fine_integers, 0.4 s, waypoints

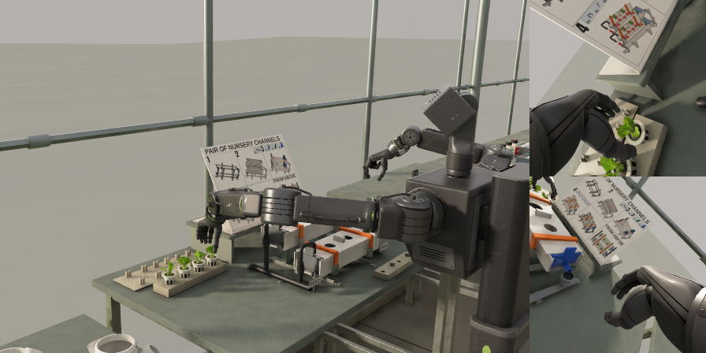R 523 -377 1056, 13 5 -99, 93 34 14, 27, tips 12 19 104, 20 59 106, 6 60 106, -8 34 56, -18 33 50. L 705 265 911, 8 4 -100, -90 44 -6, 58, tips 12 -4 104, 17 -75 105, 4 -75 105, -10 -75 102, -23 -76 91. Base. Camera -517 1382 1545, 65 -72 -24, -74 -67 2
52256,-37727,105563,17510,25121,1759,2727,1220,1949,10444,2018,5898,10561,597,5974,10575,-820,3400,5558,-1756,3304,4983,70453,26521,91144,-16189,25892,-187,5825,1250,-382,10432,1745,-7473,10518,381,-7460,10501,-1026,-7540,10224,-2285,-7641,9113,0,0,0

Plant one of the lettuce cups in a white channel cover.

52301,-37712,105542,17513,25124,1768,2752,1240,1967,10443,2016,5871,10561,592,5897,10576,-822,3400,5502,-1775,3306,4967,70642,26589,86752,-16187,25886,-198,5818,1267,-376,10429,1748,-7491,10517,380,-7465,10499,-1029,-7521,10224,-2268,-7659,9167,1,-4,-1
